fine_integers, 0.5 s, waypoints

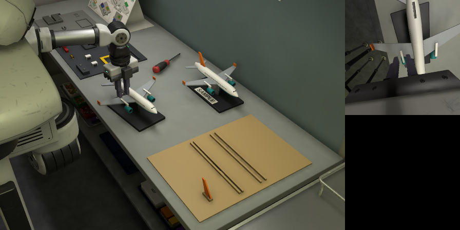R 571 322 113, -1 -1 -100, 99 15 -1, 20. Base. Camera 110 -750 907, 42 67 -61, 85 -52 0
57124,32202,11293,-20489,-23808,121,1968,0,0,0

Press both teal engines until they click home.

59875,33095,11267,-20377,-23899,150,9003,-5,7,0
